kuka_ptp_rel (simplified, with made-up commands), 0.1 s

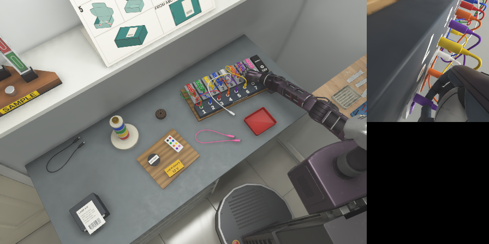R joints 46 17 -50 40 -43 14 7, 708 -112 65, 92 -14 -38, 15 99 0, 2, tips 13 29 90, 15 49 92, 6 38 53, -9 36 47, -19 35 42. Torso joints 844. Base. Camera 11 481 1261, 40 -13 -91, -35 -94 -2

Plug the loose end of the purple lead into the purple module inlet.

PTP_REL {A1 0.30, A2 0.66, A3 -1.28, A4 1.15, A5 -0.01, A6 -0.81, A7 1.36}
GRIP(9.9)
SET_thumb({thumb_x 0.0, thumb_y -3.7, thumb_z 0.6})
SET_index({index_x -0.6, index_y 3.8, index_z -0.3})
SET_middle({middle_x 0.0, middle_y -0.5, middle_z 1.6})
SET_ring({ring_x 0.0, ring_y 0.0, ring_z 1.6})
SET_little({little_x -0.3, little_y 0.0, little_z 1.0})
